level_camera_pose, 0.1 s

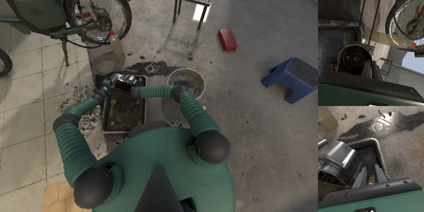R -153 973 529, -3 83 56, 100 3 2, 30. L -332 884 574, 29 39 87, 11 -92 38, 8. Base. Head -17 69. Camera 1015, 0 93 36, 100 0 0
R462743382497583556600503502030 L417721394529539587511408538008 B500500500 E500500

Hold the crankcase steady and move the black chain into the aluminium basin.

R462744383496583556600503502030 L417721394528539588512408537000
